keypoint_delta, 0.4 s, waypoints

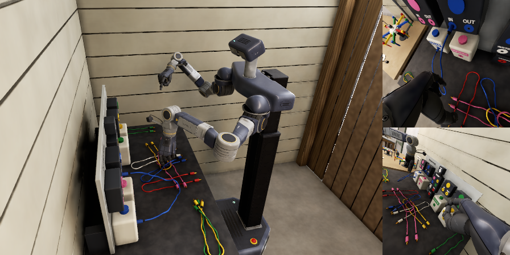R -153 681 1660, -4 94 -34, -60 -30 -74, 0, tips 33 78 94, 29 110 121, 6 41 64, -10 38 59, -22 37 54. L -105 788 1059, 6 89 45, 24 -45 86, 47, tips 15 -4 124, 15 -90 126, 6 -43 74, -10 -40 66, -21 -39 59. Base. Camera 1014, 1 51 86, 100 -2 0

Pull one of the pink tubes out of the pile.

R500500500500500500500500500t500500501i500500500m500500500r500500500l500500500 L500513549535517463513499492t500491497i500512495m500500498r500500498l500500498 B500500500
